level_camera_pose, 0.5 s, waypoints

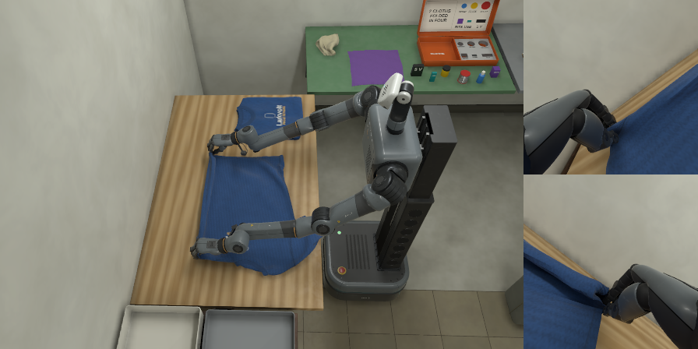R -326 1693 1352, -53 85 0, -85 -53 2, 0, tips 15 39 124, 24 52 125, 6 50 126, -13 48 121. L -354 1699 817, -52 85 1, 85 52 -1, 2, tips 14 -36 124, 24 -54 126, 6 -55 127, -13 -47 121. Base. Camera 1758, -4 81 58, 100 5 0
R418923588447585500415447502000t500500500i500500500m500500500r500500500 L411925454448585501585552499002t500500500i500500500m500500500r500500500 B500500500

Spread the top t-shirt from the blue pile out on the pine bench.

R416928589446584501416446502001t506532485i499482492m500490494 L408928453446584501584554499000t506469487i498519492m500513494
